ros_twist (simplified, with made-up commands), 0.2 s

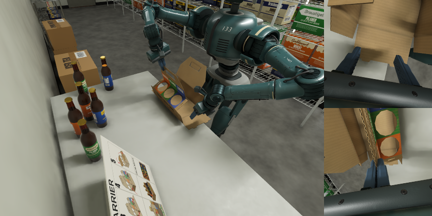R 407 -60 1037, -31 0 -95, 95 0 -31, 1. L 346 192 871, 1 -43 -90, -100 0 -1, 69. Base. Camera 866 687 1507, -39 -65 -65, -86 51 1

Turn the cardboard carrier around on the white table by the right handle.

right_twist: {linear: {x: 0.000, y: 0.000, z: 0.000}, angular: {x: 0.00, y: 0.00, z: 0.00}}
right_gripper: {position: 0.000}
left_twist: {linear: {x: 0.000, y: 0.000, z: 0.000}, angular: {x: 0.00, y: 0.00, z: 0.00}}
left_gripper: {position: 0.069}
cmd_vel: {linear: {x: 0.000, y: 0.030}, angular: {z: 0.00}}
